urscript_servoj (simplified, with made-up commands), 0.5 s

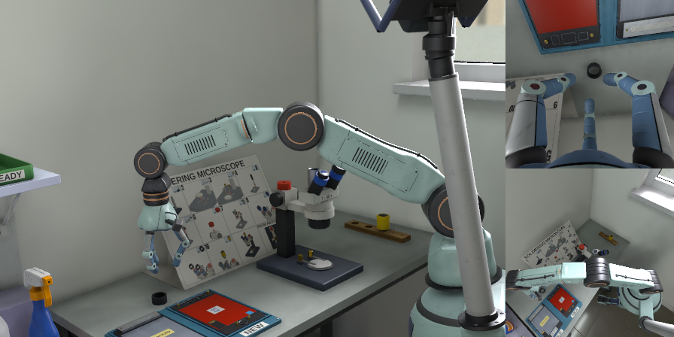R joints -16 45 53 -3 73 -12, 603 181 102, -1 0 -100, 87 49 -1, 48, tips 0 -32 146, 27 16 146, -28 16 147. Torso joints 195. Base. Camera -146 1405 673, 37 -90 -24, -93 -37 -4
servoj([-0.2879, 0.7774, 0.9323, -0.0528, 1.2662, -0.2158])
rq_move(169)
set_thumb([0.000, -0.032, 0.146])
set_index([0.027, 0.016, 0.146])
set_middle([-0.028, 0.016, 0.147])
set_torso([0.195])
set_base([0.000, 0.000, 0.0000])

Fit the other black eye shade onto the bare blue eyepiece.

servoj([-0.2900, 0.8532, 0.8783, -0.0497, 1.2414, -0.2190])
rq_move(170)
set_base([0.000, 0.000, -0.0001])
